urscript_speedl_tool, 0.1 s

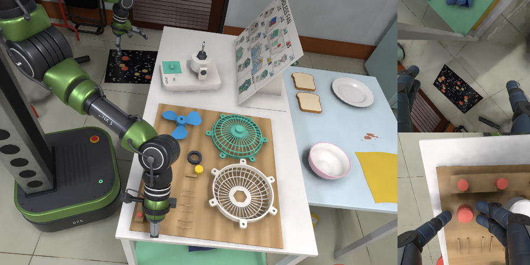R -26 754 287, 0 100 5, 2 -5 100, 35, tips 0 -27 145, 12 26 147, -12 26 147. L -226 858 1181, 32 92 22, -76 39 -52, 126, tips 0 75 145, 12 -74 147, -12 -74 147. Base. Camera 1578, 9 79 61, 99 -11 0

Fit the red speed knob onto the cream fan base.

speedl(in_tool([0.000, 0.000, 0.000, 0.00, 0.00, 0.00]), a=5) # right
rq_move(221) # right
set_thumb([0.000, 0.017, -0.009]) # right
set_index([0.000, 0.000, 0.000]) # right
set_middle([0.000, 0.000, 0.000]) # right
speedl(in_tool([0.000, 0.000, 0.000, 0.00, 0.00, 0.00]), a=5) # left
rq_move(0) # left
set_thumb([0.000, 0.000, 0.000]) # left
set_index([0.000, 0.000, 0.000]) # left
set_middle([0.000, 0.000, 0.000]) # left
set_base([0.000, 0.000, 0.00])
